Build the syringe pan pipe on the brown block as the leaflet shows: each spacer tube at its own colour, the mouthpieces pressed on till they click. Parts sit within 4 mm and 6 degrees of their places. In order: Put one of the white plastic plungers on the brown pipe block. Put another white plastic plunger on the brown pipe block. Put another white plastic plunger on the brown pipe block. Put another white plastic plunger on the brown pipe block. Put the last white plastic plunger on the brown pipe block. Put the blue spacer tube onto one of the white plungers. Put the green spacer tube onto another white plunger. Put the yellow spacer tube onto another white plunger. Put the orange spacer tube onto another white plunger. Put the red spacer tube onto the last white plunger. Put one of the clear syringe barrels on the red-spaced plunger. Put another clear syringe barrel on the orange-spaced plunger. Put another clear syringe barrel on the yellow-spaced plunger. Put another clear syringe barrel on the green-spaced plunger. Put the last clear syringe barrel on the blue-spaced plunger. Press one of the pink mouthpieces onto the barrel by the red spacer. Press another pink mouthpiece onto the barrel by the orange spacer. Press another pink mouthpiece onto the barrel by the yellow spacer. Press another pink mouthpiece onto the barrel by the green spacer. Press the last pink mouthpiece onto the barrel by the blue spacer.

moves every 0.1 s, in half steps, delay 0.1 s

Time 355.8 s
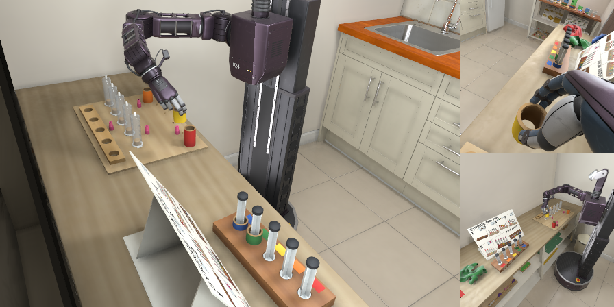C534 R468643516536590523553500415034t513516604i520562605m505563605r491536547l481535542e427601590

hold
hold
hold
hold
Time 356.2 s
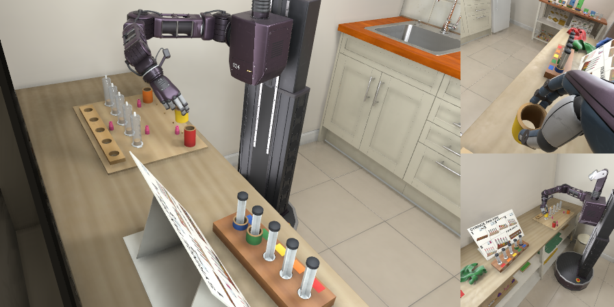C534 R469641514536590524556500417034t513517604i520562605m505563605r491536547l481535542e428600587

hold
hold
R503500501
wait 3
Rt500518496 B501502500
B502507500
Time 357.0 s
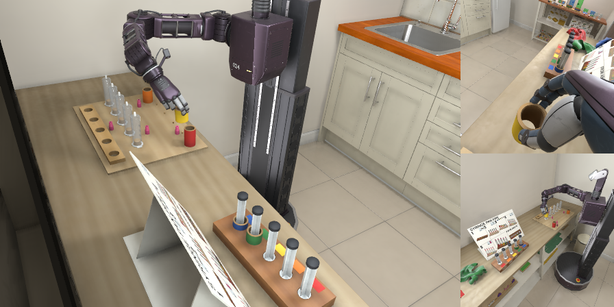C534 R469641514536590524556500417034t513517604i520562605m505563605r491536547l481535542e428600587

B504515500
B507524500
B509532500
B511539500
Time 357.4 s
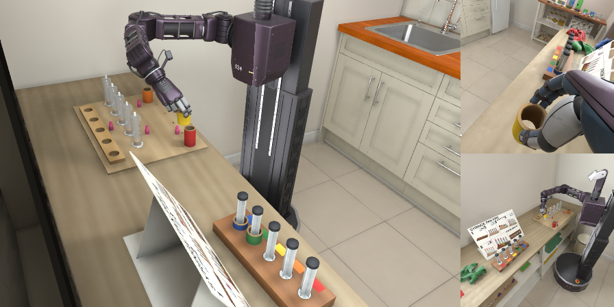C534 R473641509536590523556499417034t512516604i520562605m505563605r491536547l481535542e431600581

B513545500
B515551500
B516555500
R502500499 B518561500
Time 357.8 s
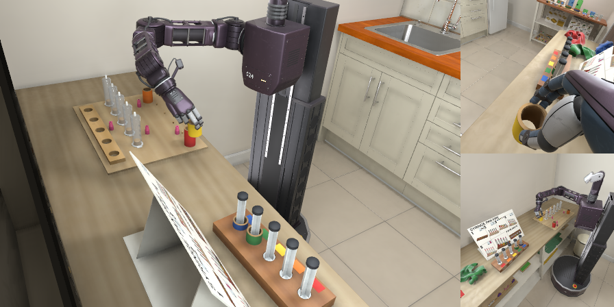C534 R483641491536590524556500417034t512516604i520562605m505563605r491536547l481535542e441600564

B518564501
Rt502518496 B519566501
B519565500
B520567500
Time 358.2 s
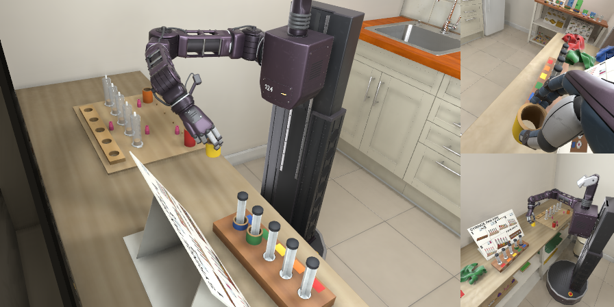C534 R498641466536590524556500417034t512516604i520562605m505563605r491536547l481535542e456600539

B519565500
B519564500
B518562500
B516558500
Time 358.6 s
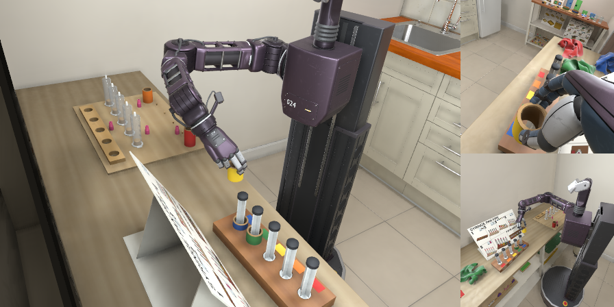C534 R513641440536590524556500417034t512516604i520562605m505563605r491536547l481535542e471601513

B515553500
B514548500
B512542500
B510535500
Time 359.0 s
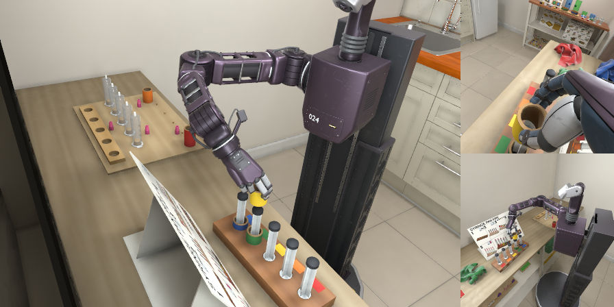C534 R525641419536590524556500417034t512516604i520562605m505563605r491536547l481535542e483600492

B508527500
B506519500
B503512500
hold
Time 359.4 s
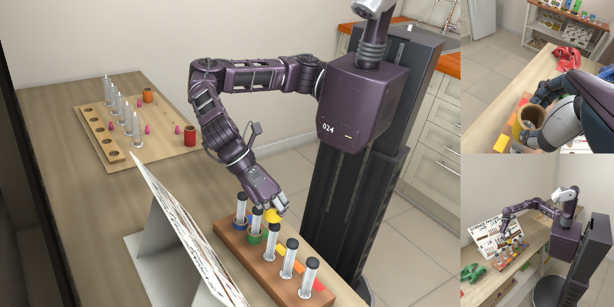C534 R532641407536590524556500417034t512516604i520562605m505563605r491536547l481535542e491600480

hold
hold
hold
hold
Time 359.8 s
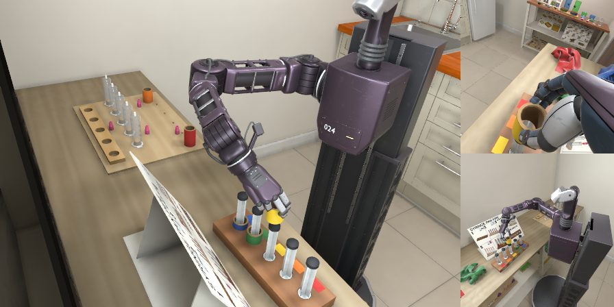C534 R532641407536590524556500417034t512516604i520562605m505563605r491536547l481535542e491601480

hold
hold
hold
R507506502497500503500
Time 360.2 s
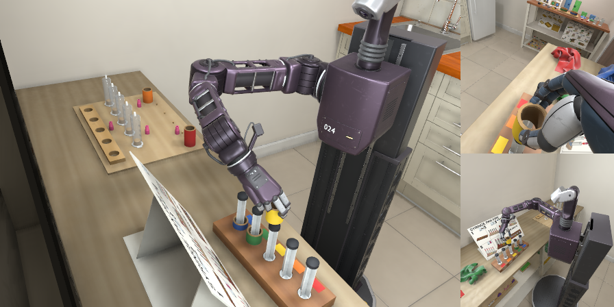C534 R532641407536590524556500417034t512516604i520562605m505563605r491536547l481535542e491600479

R511514502494500508500
R510520503
R505524502497500503500t503518496i498491498
R503532501
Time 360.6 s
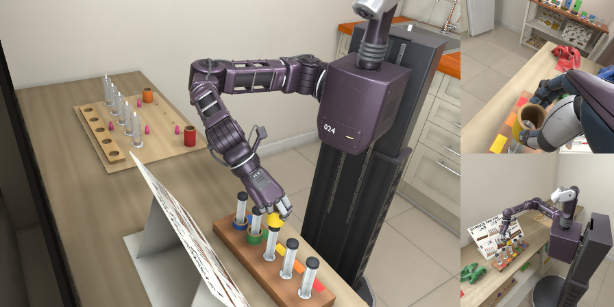C534 R533644407532592521556500417034t512516604i520562605m505563605r491536547l481535542e490601480

R503538501
R504552501501500502500
R504564499
R502570499e502534495
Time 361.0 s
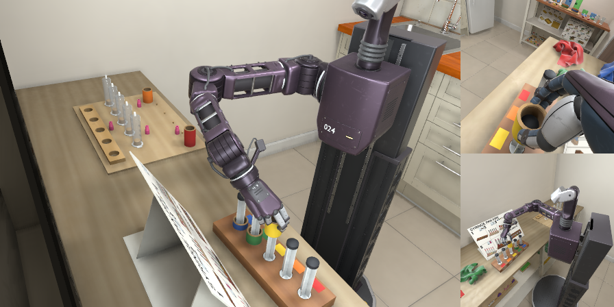C534 R534654407532592521556500417034t514516604i519562605m505563605r491536547l481535542e490606480

R502570499t500518496e503532497
R503564501e504532494
R503554501
R502540499
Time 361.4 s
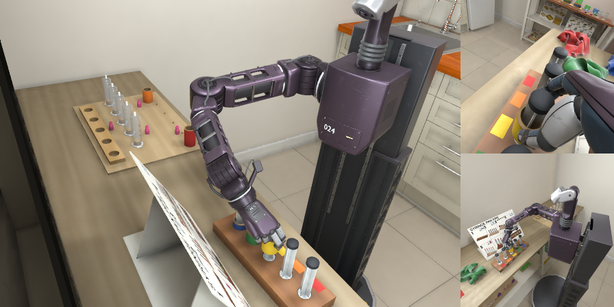C534 R533668407532592521556500417034t513516604i519562605m505563605r491536547l481535542e491613479

R503526501
R503512501
hold
hold
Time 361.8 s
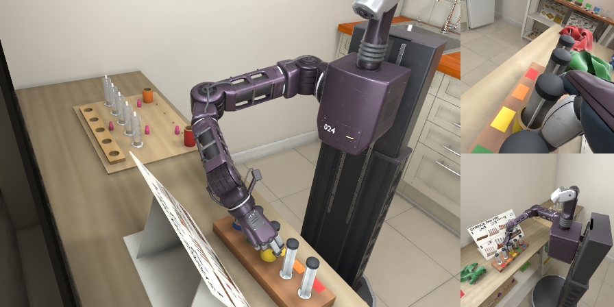C534 R533673407532592521556500417034t513516604i519562605m505563605r491536547l481535542e492617479

Rt500518496i500491499
hold
R502498499t500509499i500496500m500496499
Rt501500500i499500500m500499500
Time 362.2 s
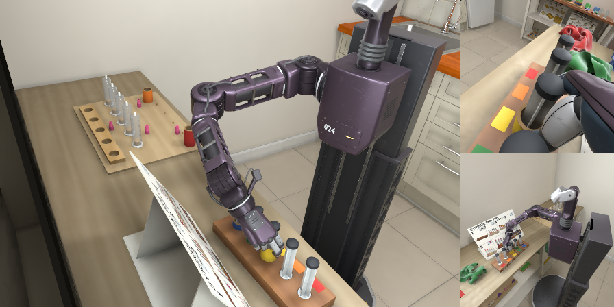C534 R533673407532592521556500417034t512516604i520562605m505563605r491536547l481535542e491617479

R502496499t501498500i499502500m500502500
Rt501496500i499504500m500504500
R503490501t500494500i500507500m500506500r500500501l500500501
R504480501r500498505l501498504
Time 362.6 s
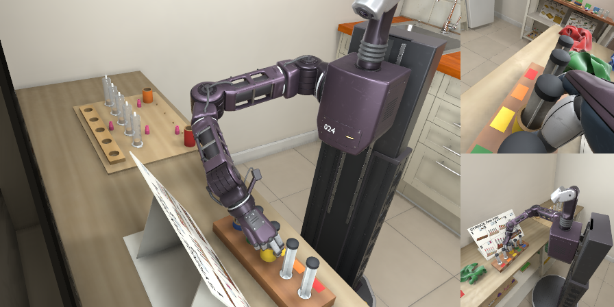C534 R533672407532592521556500417041t513512604i519565606m505566605r491536547l481535542e491616479

R504464499t499497500i501503500r500499504l500499503
R502448499r501498504l501499505
R496436495t500498500i501502500m500502500r500499504e496460501
R489430487r500500504l501499503
